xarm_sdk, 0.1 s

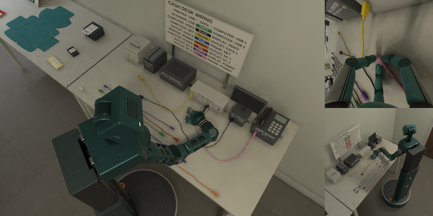R 508 220 19, 0 74 -67, 0 -67 -74, 16, tips 0 -16 152, 14 8 152, -15 8 152. Base. Camera 21 -363 1292, 24 47 -85, 87 -49 -3
arm.set_servo_cartesian([508.1, 219.6, 19.0, -132.0, 0.0, 0.3])
arm.set_gripper_position(93)
arm.move_thumb(0.0, -16.1, 152.1)
arm.move_index(13.9, 8.0, 152.4)
arm.move_middle(-14.6, 8.5, 152.1)
base.move(0.0, 0.0, 0.0)

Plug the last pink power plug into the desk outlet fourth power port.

arm.set_servo_cartesian([508.5, 219.6, 16.4, -132.0, 0.0, 0.3])
arm.set_gripper_position(63)
arm.move_thumb(0.0, -12.3, 152.0)
arm.move_index(11.7, 7.0, 152.1)
arm.move_middle(-12.5, 7.5, 152.2)
